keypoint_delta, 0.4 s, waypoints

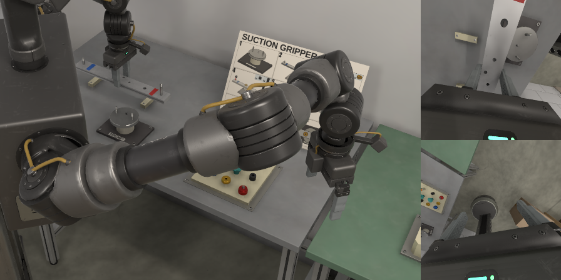R 256 893 848, 0 100 0, 26 0 -97, 110. L -241 1170 1582, 0 100 0, -50 0 -87, 40. Base. Camera 1311, 2 67 74, 100 -3 0

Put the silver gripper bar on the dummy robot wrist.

R500500499501500501501500501 L512505423521501534481501465 B500500500
